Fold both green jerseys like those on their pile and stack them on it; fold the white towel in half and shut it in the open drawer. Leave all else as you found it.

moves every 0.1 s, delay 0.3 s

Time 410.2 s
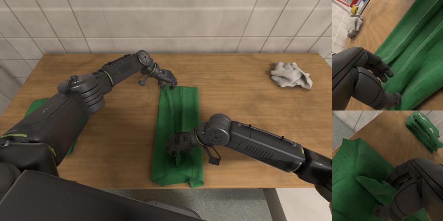C555 R517645306500600500400500507035t512516604i518563605m503564605r490564602l477566592e604595269 L506647389511598515401510505028t512481604i518440605m503441605r489440602l477438592e448584322 E514555

R533500493500502499500 L518499497
R532500494500502500500 L515499497501500499500
R530499496500503500500 L511498497
R528498498500503500500t500499500i500501500r500501500l500501500 L508496497501500500500t500502500i500499500m500499500r500499500l500499500e502495501
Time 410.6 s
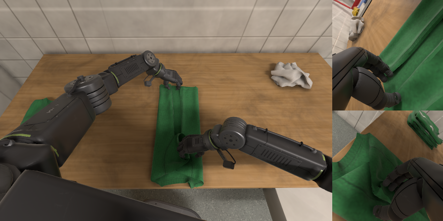C555 R528646304500600500400500509035t512516604i518563605m503564605r490564602l477566592e612592262 L512647389513598516401512506028t512481604i518440605m503441605r489440602l477438592e452584322 E514555

R527491500500504500500 L504488496501497500500
R525483501500506499500t500498500m500501500 L502480494500495501500i500498500m500498500r500498500l500498500
R523476502500508499500r500501500 L501473492499492501500
R521473503500509500500i500501500m500502500r500501500l500501500 L500470490498491501500t500502500i500498500m500498500r500498500l500498500
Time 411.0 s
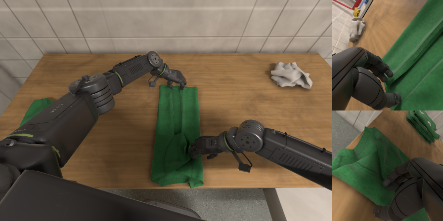C555 R538645303500600500401500513036t512515604i518564605m503564605r489564602l477566592e618588256 L516646388512598518401512505029t512482604i518440605m503440605r489439602l477438592e452583323 E514555

R520475506500511500500m500501500 L498473489498490501500
R519478510500512500500t501498500i500502500m500501500r500502500l500502500 L494477488498489501500t500502500i500498500m500498500r500498500l500498500
R518481515500514500500m500501500 L489480488498488501500
R517483520500516500500i500502500m500502500r500502500l500502500 L484482487497487501500t501502500i500498500m500498500r500498500l500498500
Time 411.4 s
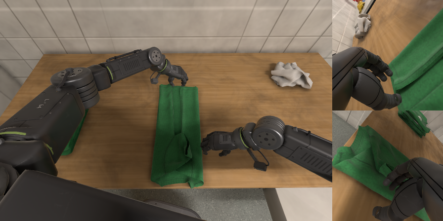C555 R546636305500600501403500523038t512514604i518565605m503565605r489565602l477567592e623582251 L516636386509598517401510495033t512483604i518438605m503438605r489437602l477436592e443578324 E514555

R516484525500518500500t500499500 L479483486496487501500
R515485528500518500500t500498500i500502500r500502500e501492506 L477484486496487501500t500503500i500498500m500498500r500498500l500498500
R515486530500519500500m500501500r500501500l500501500 L476486486496486501500t500502500
R515487530500519500500t500498500m500501500r500502500l500502500 L476487487497486501500t500502500i500498500m500498500r500498500l500498500
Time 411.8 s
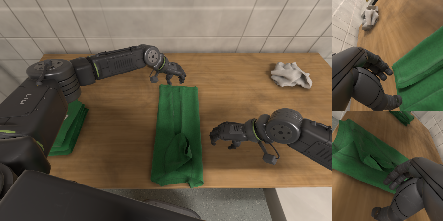C555 R552631310500600500408500538041t513512604i518566605m503567605r489567602l477569592e624579249 L512631382505599516402508482036t512485604i518436605m503436605r489436602l477434592e435573324 E514555

R515488529500519499500i500501500r500501500 L477489487497486501500e477484494
R514489527501518500500t500499500i500501500m500501500r500501500 L479489489497487501500t500502500i500498500m500498500r500498500l500498499
R514490525501518500500m500501500 L481491490497487501500
R514491523501517500500t500499500i500501500m500501500r500501500 L483492491497487500500t500502500i500498500m500498500r500498500l500498500
